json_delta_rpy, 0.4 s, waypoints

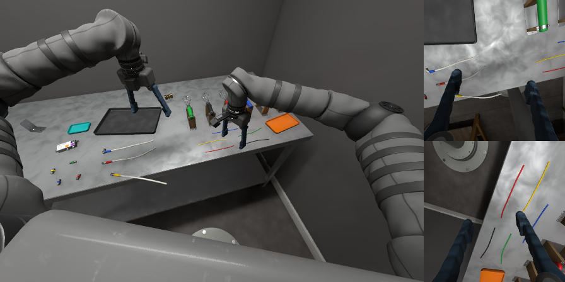R 495 -17 98, 3 -5 -100, 59 81 -3, 84. L 494 320 209, 0 0 -100, 0 -100 0, 124. Camera 95 12 571, 62 10 -78, 16 -99 0

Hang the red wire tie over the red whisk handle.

{"right": {"position": {"x": 6.0, "y": 44.7, "z": -45.5}, "rotation": {"roll": -0.4, "pitch": -3.1, "yaw": -28.7}, "grip": 0.28}, "left": {"position": {"x": 0.0, "y": -0.1, "z": 0.0}, "rotation": {"roll": -0.1, "pitch": 0.0, "yaw": 0.0}}}
